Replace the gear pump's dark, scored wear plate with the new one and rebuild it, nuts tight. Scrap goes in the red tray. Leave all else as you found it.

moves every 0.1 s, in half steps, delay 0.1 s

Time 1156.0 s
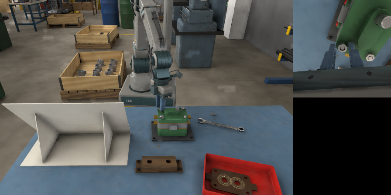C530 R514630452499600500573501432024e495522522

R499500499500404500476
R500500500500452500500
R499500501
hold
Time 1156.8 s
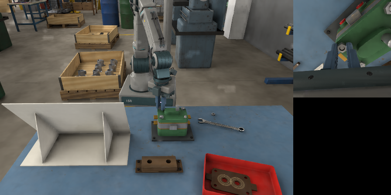C530 R514630452499600499557500418016e495521522

R499500501500622500500
R499500501500622500500
R499500501500622500500
R500500500500622500500
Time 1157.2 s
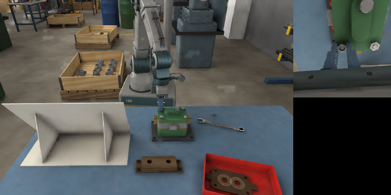C530 R514630452499600500484499401016e496521523

R500500500500620500500
R500500500500620500500
R499500499500622500500
R499500499500622500500
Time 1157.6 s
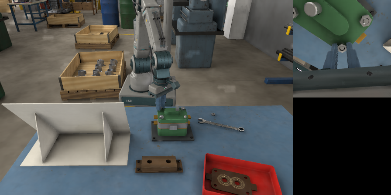C530 R514630452499600500409499458016e498522523

R499500499500622500500
R499500499500622500500
R499500499497620500500
R499500499499620501500
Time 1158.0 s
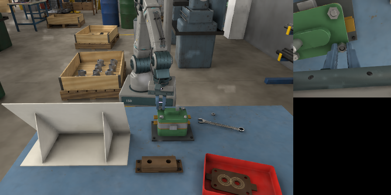C530 R514630452499600500409499542016e500522524

R499500499500622500500
R497500500500622500500
R497500500497622500500
R497500500499622501500
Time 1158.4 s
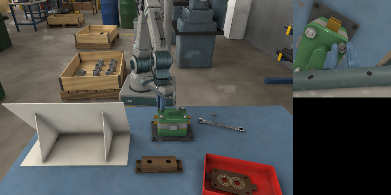C530 R514630452499600500464500593016e502522524

R497500500500622500500
R497500500500620500500e517502505
R497500500500620500500
R497500500499622501500
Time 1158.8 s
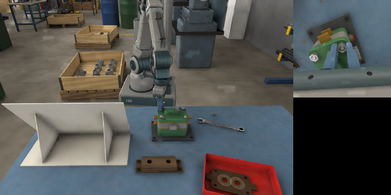C530 R514630452500600500548500588016e505522525

R497500500500596500500
R497500500500548500500
hold
hold
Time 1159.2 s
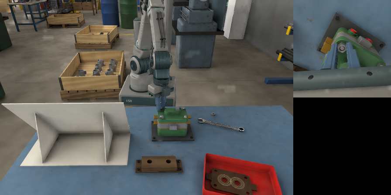C530 R514630452500600500581500559016e506522525

R497500500499500501510
R497500500499500501508
hold
hold
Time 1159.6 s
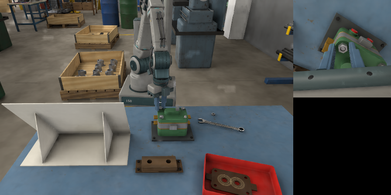C530 R513630452499600499581501558024e506522525

R500500500500492500500
R500500500500450500500
R500500500501406501500
R500500500501384501500
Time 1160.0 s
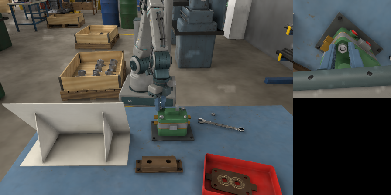C530 R513630452499600500548501588024e505522525

R500500500500380500500
R500500500501378499500
R499498501501378499500
R500500500500380500500
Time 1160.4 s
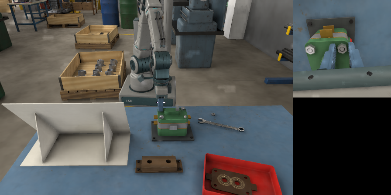C530 R513630452500600500464500593024e503522524

R500500500500380500500
R500500500500378500500
R500500500500378500500
R500498500500378500500
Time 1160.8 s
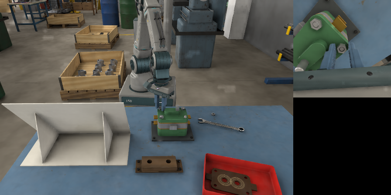C530 R513630452499600500409500542024e500522524

R500500500501378501500
R500500500501380501500
R500500500500380500500
R500498500500378500500
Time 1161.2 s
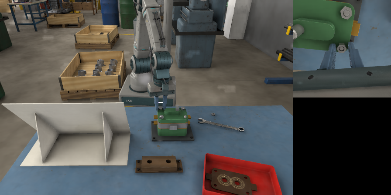C530 R513630452499600500409499458024e498522523

R499500501500378500500
R500500500500380500500
R500500500500380500500
R500500500500378500500
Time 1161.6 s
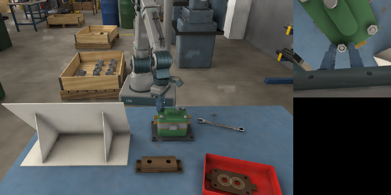C530 R513630452499600500474499404024e496522523

R500500500500378500500
R500500500500378500500
R500500500500380500500
R500500500500380500500
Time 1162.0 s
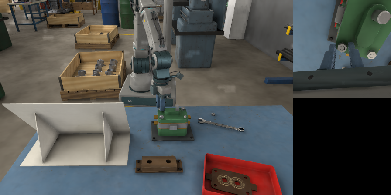C530 R513630452499600499566500424024e494522522

R499500501500386500476e497500500
R499500501500426500500
hold
hold
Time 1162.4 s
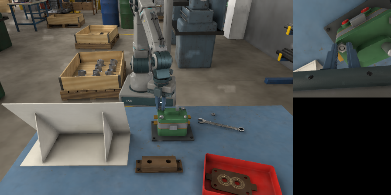C530 R514630452499600499591500460016e493522522

R499500501500508500500
R499500501500548500500
R499500501500594500500
R499500501500618500500
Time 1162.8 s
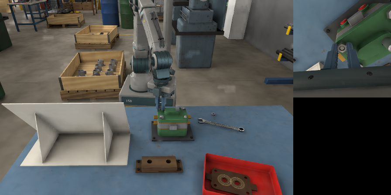C530 R514630452499600499565500424016e494522522

R499500501500622500500
R499500501500622500500
R499500501500620500500
R499500501500620500500
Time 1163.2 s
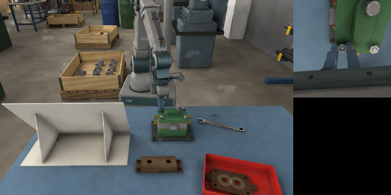C530 R514630452499600499495499400016e496522523

R500500500501622499500
R500500500501622499500
R499500499500622500500
R499500499500622500500
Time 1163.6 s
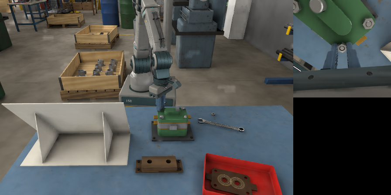C530 R514630453499600500420499440016e498522523

R499500499500622500500
R499500499500620500500
R499500499500620500500
R499500499500622500500
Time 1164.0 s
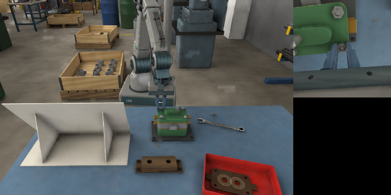C530 R514631453499600500405499533016e500522523

R499500499500622500500
R499500499499622501500
R496500499499620501500
R496500499500620500500
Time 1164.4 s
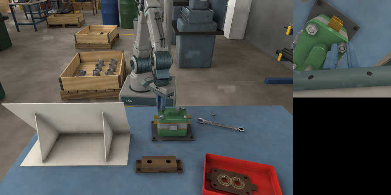C530 R514631452499600500454500589016e502522524

R496500499500622500500
R497500500499622501500e517500505
R497500500499622501500
R497500500499622501500
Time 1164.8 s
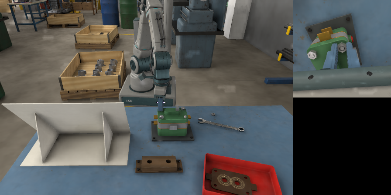C530 R514631452499600500549500587016e505522524

R497500500500614500500
R497500500500572500500
R497500500500528500500
hold
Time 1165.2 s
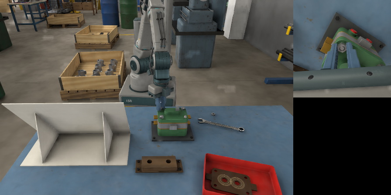C530 R514631452500600500581500559016e506522525

hold
R497500500499498501510
R497500500499498501508
hold
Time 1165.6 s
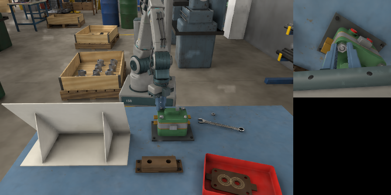C530 R513631452499600499581501559026e506522525

hold
R500500500500492500500
R499500501500452500500
R499500501500408500500
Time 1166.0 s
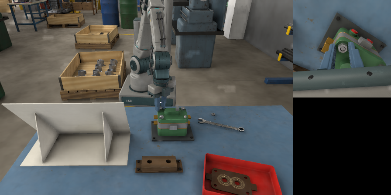C530 R513631452499600499572501569024e506522525

R500500500501384501500
R500500500501378501500
R500500500500378500500
R500498500501380499500
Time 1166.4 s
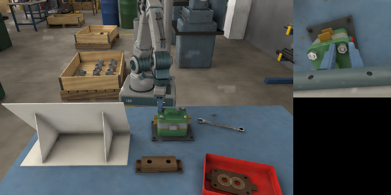C530 R513631452499600499485501599024e503522524

R500498500500380500500
R500500500500378500500
R499500501500378500500
R500500500501378501500
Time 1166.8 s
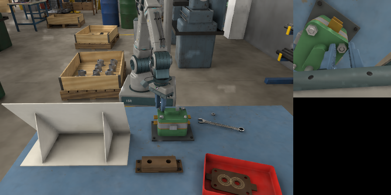C530 R513631452500600499421500561024e501522524

R500500500501378501500
R500500500500380500500
R500500500500380500500
R500500500500378500500
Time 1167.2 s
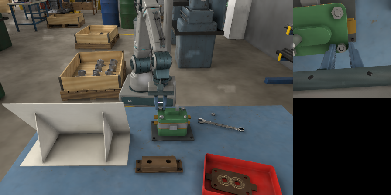C530 R513631452499600500402499479024e499522523

R500500500501378501500
R500500500500380500500
R500500500500380500500
R500500500500378500500
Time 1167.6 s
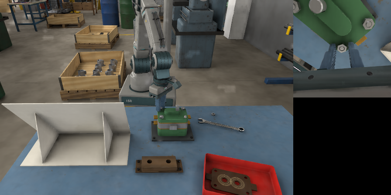C530 R514631452499600500453499412024e497522523

R500500500500378500500
R500500500500380500500e497500500
R499500501500380500500
R500500500500378500500
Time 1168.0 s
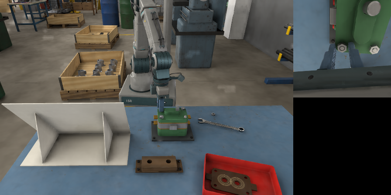C530 R514631452499600500538500407024e495522522

R497500500500378500500
R499500499500386500476
R500500500500428500500
R499498501500472500500
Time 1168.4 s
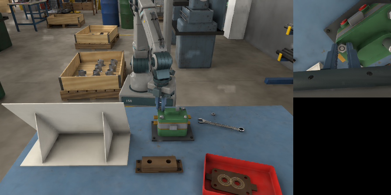C530 R514631452499600499590500457016e493522522

hold
R499498501500508500500
R499500501500550500500
R499500501500596500500
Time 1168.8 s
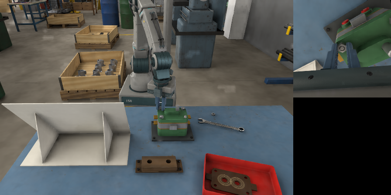C530 R514631452499600499580500440016e494522522

R499500501500620500500
R499500501500622500500
R499500501500622500500
R499500501500624500500
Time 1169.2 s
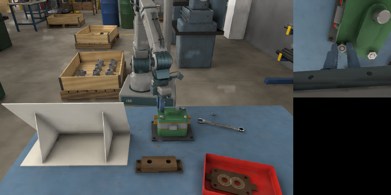C530 R513631452499600499516500401016e496522522

R500500500500624500500
R500498500500622500500
R500498500500622500500
R499498499500622500500
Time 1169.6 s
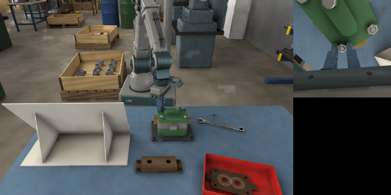C530 R514631453499600500434499425016e497522523

R499498499500624500500
R499498499500624500500
R499498499500624500500
R499498499500622500500
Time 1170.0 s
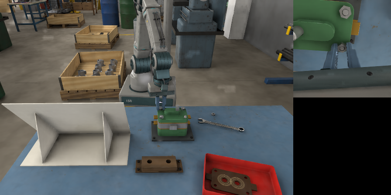C530 R514631453499600500400499504016e499522523

R499498499500622500500
R499498499499622501500
R497498497499624501500
R496498499499624501500
